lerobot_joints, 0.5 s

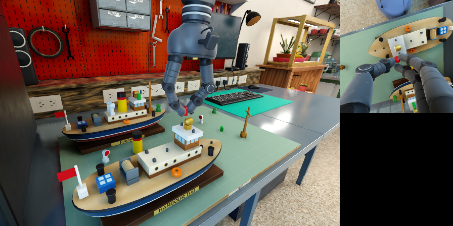R joints 115 39 -111 125 -71 14 98, 617 -138 1046, -2 7 -100, 23 97 7, 0, tips 0 -13 176, 15 14 178, -15 6 176. Torso joints 717. Camera 300 76 1174, 82 -44 -36, -47 -88 3
{"j1.pos": 114.8, "j2.pos": 38.9, "j3.pos": -111.0, "j4.pos": 124.9, "j5.pos": -71.0, "j6.pos": 13.9, "j7.pos": 98.5, "grip.pos": 0, "thumb_x.pos": 0.0, "thumb_y.pos": -13.2, "thumb_z.pos": 175.7, "index_x.pos": 15.2, "index_y.pos": 13.9, "index_z.pos": 177.6, "middle_x.pos": -15.2, "middle_y.pos": 5.5, "middle_z.pos": 176.2, "t1.pos": 717.1}

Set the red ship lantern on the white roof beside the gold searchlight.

{"j1.pos": 114.2, "j2.pos": 38.1, "j3.pos": -110.9, "j4.pos": 125.6, "j5.pos": -70.3, "j6.pos": 13.6, "j7.pos": 99.9, "grip.pos": 0, "thumb_x.pos": 0.0, "thumb_y.pos": -9.2, "thumb_z.pos": 174.3, "index_x.pos": 15.2, "index_y.pos": 8.0, "index_z.pos": 175.6, "middle_x.pos": -15.2, "middle_y.pos": 5.2, "middle_z.pos": 176.1, "t1.pos": 716.4}
